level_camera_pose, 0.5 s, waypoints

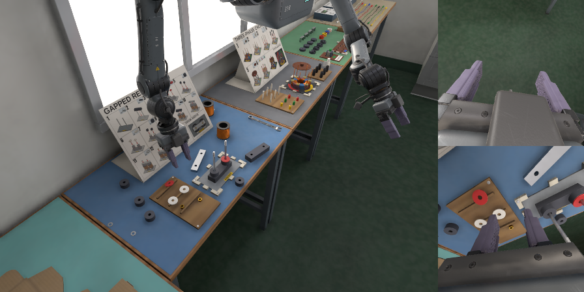R -138 693 715, 22 96 -15, 79 -9 60, 43. L 633 625 799, 52 71 -48, -68 0 -73, 94. Base. Camera 799, -1 66 75, 100 1 0
R466673429522596485579491560043 L658656450552571452432500427094 B500500500

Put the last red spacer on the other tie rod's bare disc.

R451683423530593480574491566046
